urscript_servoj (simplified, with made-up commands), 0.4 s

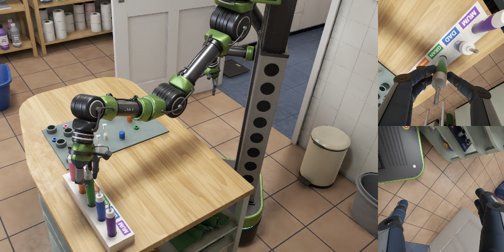R joints 0 -48 138 0 -109 0, 185 -219 760, 36 0 -93, 93 0 36, 126, tips 0 -75 146, 12 74 147, -12 74 147. L joints 54 50 66 -18 -84 -153, 461 790 979, -1 -7 -100, 10 99 -7, 18, tips 0 18 145, 12 -17 147, -12 -17 146. Torso joints 566. Base. Camera 103 1579 1806, 6 -80 -59, -99 -12 6
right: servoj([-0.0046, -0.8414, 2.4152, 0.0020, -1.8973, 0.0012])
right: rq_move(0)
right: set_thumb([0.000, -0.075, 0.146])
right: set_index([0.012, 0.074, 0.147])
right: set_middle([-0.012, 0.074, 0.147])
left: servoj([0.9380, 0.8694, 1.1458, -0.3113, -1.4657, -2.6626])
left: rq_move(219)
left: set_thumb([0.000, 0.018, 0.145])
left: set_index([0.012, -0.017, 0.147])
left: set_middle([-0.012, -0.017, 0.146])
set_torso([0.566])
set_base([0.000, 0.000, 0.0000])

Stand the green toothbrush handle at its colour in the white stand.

left: servoj([0.9381, 0.8555, 1.1394, -0.3120, -1.4457, -2.6563])
left: rq_move(249)
left: set_thumb([0.000, 0.001, 0.138])
left: set_index([0.012, -0.002, 0.141])
left: set_middle([-0.012, -0.003, 0.142])
set_base([0.000, 0.000, -0.0002])
